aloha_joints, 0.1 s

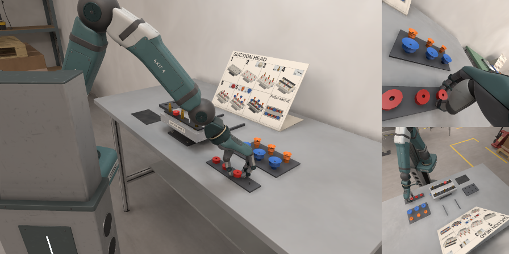R joints 91 17 125 1 0, 68 -496 21, 0 0 -100, -1 -100 0, 21, tips 15 28 124, 24 64 126, 7 64 125. Torso joints 529. Base. Camera -639 -385 511, 90 4 -43, 4 -100 -1
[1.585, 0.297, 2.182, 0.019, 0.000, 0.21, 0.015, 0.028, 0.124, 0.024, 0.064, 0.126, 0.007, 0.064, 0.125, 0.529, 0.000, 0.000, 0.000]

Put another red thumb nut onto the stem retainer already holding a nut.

[1.582, 0.258, 2.173, 0.066, 0.002, 0.06, 0.016, 0.037, 0.122, 0.023, 0.058, 0.125, 0.006, 0.059, 0.123, 0.529, 0.000, 0.000, 0.000]
